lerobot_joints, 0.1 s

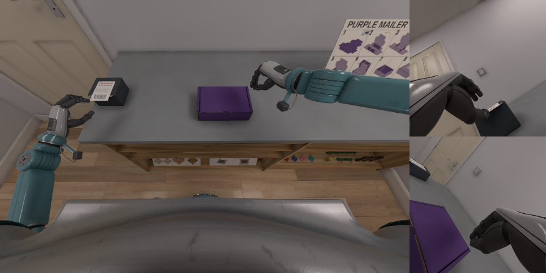R joints 96 63 -105 120 19 -30 71, 555 -186 913, 37 20 -91, 79 44 42, 0, tips 15 40 123, 22 51 125, 5 49 125. L joints -9 29 27 96 140 -32 -96, 491 446 865, 84 -25 -48, -50 0 -87, 31, tips 15 -24 125, 21 -70 126, 4 -70 126. Torso joints 244. Base. Head 0 63. Camera 157 0 1278, 45 0 -89, 0 -100 0
{"right_j1.pos": 96.4, "right_j2.pos": 63.3, "right_j3.pos": -104.9, "right_j4.pos": 120.0, "right_j5.pos": 19.4, "right_j6.pos": -30.2, "right_j7.pos": 70.5, "right_grip.pos": 0, "right_thumb_x.pos": 14.6, "right_thumb_y.pos": 40.5, "right_thumb_z.pos": 123.5, "right_index_x.pos": 21.8, "right_index_y.pos": 50.5, "right_index_z.pos": 125.3, "right_middle_x.pos": 4.6, "right_middle_y.pos": 49.0, "right_middle_z.pos": 124.9, "left_j1.pos": -9.4, "left_j2.pos": 29.4, "left_j3.pos": 26.6, "left_j4.pos": 96.4, "left_j5.pos": 139.8, "left_j6.pos": -31.8, "left_j7.pos": -96.0, "left_grip.pos": 32, "left_thumb_x.pos": 14.7, "left_thumb_y.pos": -23.8, "left_thumb_z.pos": 124.6, "left_index_x.pos": 21.5, "left_index_y.pos": -70.2, "left_index_z.pos": 125.8, "left_middle_x.pos": 3.8, "left_middle_y.pos": -69.7, "left_middle_z.pos": 125.6, "t1.pos": 244.4, "forward.pos": 0.0, "left.pos": 0.0, "turn_left.pos": 0.0, "pan.pos": 0.0, "tilt.pos": 63.1}

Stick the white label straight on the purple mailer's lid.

{"right_j1.pos": 96.4, "right_j2.pos": 63.3, "right_j3.pos": -104.9, "right_j4.pos": 120.1, "right_j5.pos": 19.4, "right_j6.pos": -30.2, "right_j7.pos": 70.6, "right_grip.pos": 0, "right_thumb_x.pos": 15.4, "right_thumb_y.pos": 42.6, "right_thumb_z.pos": 123.0, "right_index_x.pos": 21.4, "right_index_y.pos": 48.3, "right_index_z.pos": 125.0, "right_middle_x.pos": 4.6, "right_middle_y.pos": 48.8, "right_middle_z.pos": 124.9, "left_j1.pos": -7.6, "left_j2.pos": 28.2, "left_j3.pos": 26.4, "left_j4.pos": 92.9, "left_j5.pos": 139.6, "left_j6.pos": -34.7, "left_j7.pos": -97.7, "left_grip.pos": 33, "left_thumb_x.pos": 14.5, "left_thumb_y.pos": -23.4, "left_thumb_z.pos": 124.2, "left_index_x.pos": 22.2, "left_index_y.pos": -70.4, "left_index_z.pos": 125.7, "left_middle_x.pos": 3.8, "left_middle_y.pos": -70.4, "left_middle_z.pos": 125.4, "t1.pos": 244.4, "forward.pos": 0.0, "left.pos": -0.1, "turn_left.pos": 0.0, "pan.pos": 0.0, "tilt.pos": 63.1}
